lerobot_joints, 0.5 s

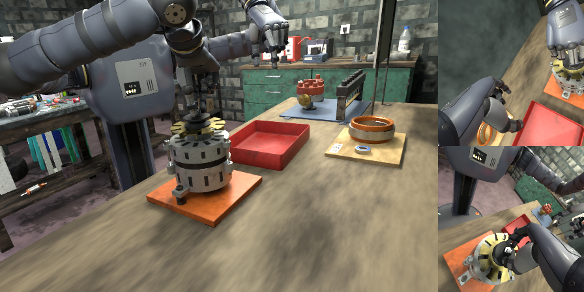R joints 95 20 -78 70 127 -97 -75, 512 -38 206, 0 0 -100, -68 74 0, 28, tips 15 25 124, 24 68 125, 6 68 125, -10 40 62, -22 41 56. L joints 97 50 -64 113 79 -92 46, 511 179 274, 0 0 -100, -97 25 0, 45, tips 15 -6 125, 15 -87 125, 6 -44 74, -10 -40 66, -21 -39 60. Torso joints 609. Camera 1002 -344 345, -75 55 -37, 62 78 -9
{"right_j1.pos": 95.4, "right_j2.pos": 20.4, "right_j3.pos": -78.3, "right_j4.pos": 69.8, "right_j5.pos": 127.0, "right_j6.pos": -97.0, "right_j7.pos": -75.4, "right_grip.pos": 29, "right_thumb_x.pos": 14.8, "right_thumb_y.pos": 25.1, "right_thumb_z.pos": 124.1, "right_index_x.pos": 23.7, "right_index_y.pos": 67.5, "right_index_z.pos": 125.4, "right_middle_x.pos": 6.4, "right_middle_y.pos": 67.6, "right_middle_z.pos": 125.1, "right_ring_x.pos": -9.7, "right_ring_y.pos": 39.8, "right_ring_z.pos": 62.4, "right_little_x.pos": -22.1, "right_little_y.pos": 40.6, "right_little_z.pos": 56.1, "left_j1.pos": 96.6, "left_j2.pos": 50.1, "left_j3.pos": -63.7, "left_j4.pos": 112.6, "left_j5.pos": 78.8, "left_j6.pos": -92.2, "left_j7.pos": 45.7, "left_grip.pos": 46, "left_thumb_x.pos": 15.0, "left_thumb_y.pos": -6.0, "left_thumb_z.pos": 124.6, "left_index_x.pos": 15.1, "left_index_y.pos": -87.5, "left_index_z.pos": 125.2, "left_middle_x.pos": 6.3, "left_middle_y.pos": -43.6, "left_middle_z.pos": 73.8, "left_ring_x.pos": -9.8, "left_ring_y.pos": -40.0, "left_ring_z.pos": 66.5, "left_little_x.pos": -21.3, "left_little_y.pos": -39.0, "left_little_z.pos": 59.7, "t1.pos": 609.0}

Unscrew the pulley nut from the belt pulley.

{"right_j1.pos": 101.9, "right_j2.pos": 35.8, "right_j3.pos": -86.6, "right_j4.pos": 96.1, "right_j5.pos": 112.5, "right_j6.pos": -63.9, "right_j7.pos": -19.6, "right_grip.pos": 28, "right_thumb_x.pos": 14.6, "right_thumb_y.pos": 25.7, "right_thumb_z.pos": 124.1, "right_index_x.pos": 23.7, "right_index_y.pos": 67.6, "right_index_z.pos": 125.4, "right_middle_x.pos": 6.4, "right_middle_y.pos": 67.7, "right_middle_z.pos": 125.1, "right_ring_x.pos": -9.7, "right_ring_y.pos": 40.6, "right_ring_z.pos": 66.2, "right_little_x.pos": -21.2, "right_little_y.pos": 39.6, "right_little_z.pos": 59.4, "left_j1.pos": 96.6, "left_j2.pos": 50.2, "left_j3.pos": -63.7, "left_j4.pos": 112.5, "left_j5.pos": 78.9, "left_j6.pos": -92.2, "left_j7.pos": 45.6, "left_grip.pos": 46, "left_thumb_x.pos": 15.0, "left_thumb_y.pos": -6.3, "left_thumb_z.pos": 124.6, "left_index_x.pos": 15.2, "left_index_y.pos": -87.5, "left_index_z.pos": 125.1, "left_middle_x.pos": 6.3, "left_middle_y.pos": -43.6, "left_middle_z.pos": 73.9, "left_ring_x.pos": -9.9, "left_ring_y.pos": -40.6, "left_ring_z.pos": 66.2, "left_little_x.pos": -20.7, "left_little_y.pos": -38.8, "left_little_z.pos": 59.7, "t1.pos": 608.3}
